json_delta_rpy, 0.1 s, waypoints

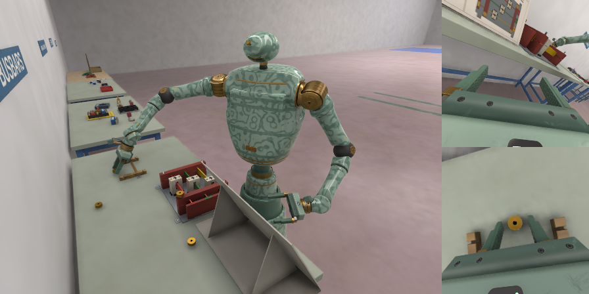R 522 -619 869, 51 -23 -83, -41 -91 0, 52. L 327 206 826, 58 -81 -7, -76 -57 33, 110. Base. Camera 1147 492 1532, -75 -51 -43, -55 83 -2

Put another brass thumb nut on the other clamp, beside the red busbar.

{"right": {"position": {"x": -0.2, "y": 0.0, "z": -0.2}, "grip": 0.00}, "left": {"position": {"x": -0.5, "y": -0.3, "z": 0.5}}, "base": {"forward": 0.1, "left": 0.3, "turn_left": 0.1}}
